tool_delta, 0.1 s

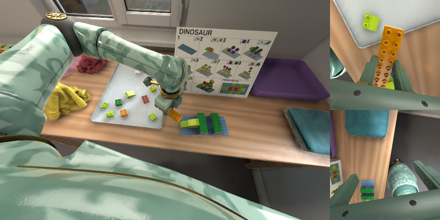R 558 151 72, 0 100 0, 24 0 -97, 110. L 15 416 233, 0 100 0, 64 0 77, 31. Base. Camera 507, 0 87 48, 100 0 0

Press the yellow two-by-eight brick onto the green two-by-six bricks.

R500500500500500500500 L452525496500499481469 B500500500
